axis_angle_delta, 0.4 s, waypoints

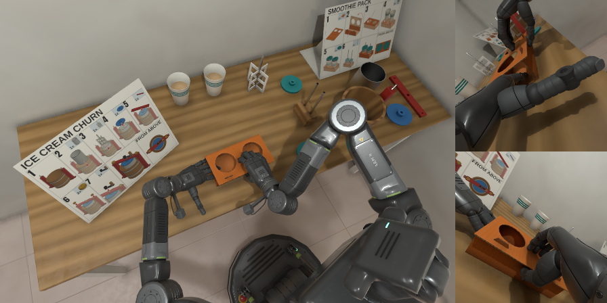R 483 -49 62, 47 -10 -88, 86 -17 48, 39, tips 15 20 124, 21 73 126, 4 74 125, -12 74 122, -27 76 109. L 546 101 -19, -1 -24 -97, 8 97 -24, 96, tips 123 -11 37, 31 -130 110, 4 -138 115, -13 -130 109, -40 -124 84. Base. Camera 286 268 949, 29 -31 -90, -62 -78 8

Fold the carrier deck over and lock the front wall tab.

right position: 0.1 0.1 -0.4; rotation: 0.35 0.87 0.34 0.7; gripper: 3.7; thumb: 0.0 0.0 0.1; index: 0.0 0.0 0.0; middle: 0.1 -0.3 0.0; ring: 0.0 0.0 0.0; little: 0.0 0.0 0.0
left position: -0.1 0.8 0.4; rotation: 0.80 0.19 0.57 2.8; gripper: 9.0; thumb: 0.0 0.0 -0.1; index: -0.7 0.1 0.1; middle: 0.5 1.5 0.9; ring: -0.1 0.2 0.2; little: -0.3 0.1 0.1
base: 0.0 0.0 0.0
